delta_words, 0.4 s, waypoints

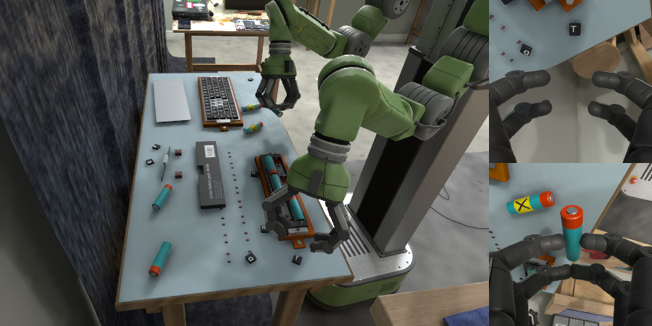R 124 458 793, 5 90 -43, 89 15 42, 12, tips 18 -11 130, 18 17 131, -18 6 130, -18 -6 130. L 119 434 333, -16 92 -35, 91 0 -42, 39, tips 19 28 131, 18 -28 131, -18 -28 131, -18 28 130. Base. Camera 522, 4 63 77, 100 -7 0

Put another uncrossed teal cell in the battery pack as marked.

R right 1 up 10 near 101 tipaway 4 cw 6 tipright 2 close 12t500508495i500488493m500490494r500510494 L down 1 near 1 tipaway 0 open 1t500500500i500500500m500500500r500500500 B500500500
